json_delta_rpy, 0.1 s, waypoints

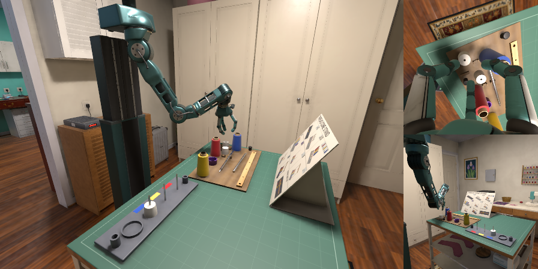R 403 306 119, 17 12 -98, 72 -69 4, 49, tips 0 -33 153, 28 16 152, -29 17 153. Base. Camera 838 -670 452, -50 80 -32, 85 53 0

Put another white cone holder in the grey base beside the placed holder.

{"arm": {"position": {"x": -7.0, "y": 8.4, "z": -24.7}, "rotation": {"roll": -0.6, "pitch": 1.7, "yaw": 6.0}, "thumb": {"thumb_x": 0.0, "thumb_y": -0.1, "thumb_z": 0.0}, "index": {"index_x": -1.0, "index_y": -0.3, "index_z": -0.1}, "middle": {"middle_x": 0.1, "middle_y": 0.4, "middle_z": -0.1}}, "base": {"forward": 0.6, "left": 0.0, "turn_left": 0.0}}
